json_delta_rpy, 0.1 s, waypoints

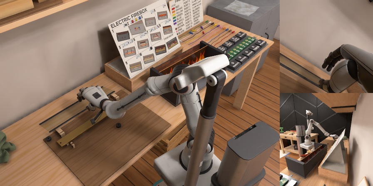R 645 339 109, 59 11 -80, 79 15 60, 37, tips 21 37 176, 34 95 178, 9 96 178, -14 57 94, -30 55 85. Base. Camera -438 666 1199, 61 -40 -68, -54 -84 0

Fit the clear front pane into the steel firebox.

{"arm": {"position": {"x": 0.9, "y": 7.0, "z": -25.0}, "rotation": {"roll": 0.7, "pitch": -1.5, "yaw": 0.3}, "thumb": {"thumb_x": 0.1, "thumb_y": 0.0, "thumb_z": 0.0}, "ring": {"ring_x": -0.1, "ring_y": 0.0, "ring_z": 0.1}, "little": {"little_x": -0.3, "little_y": 0.3, "little_z": -1.3}}}
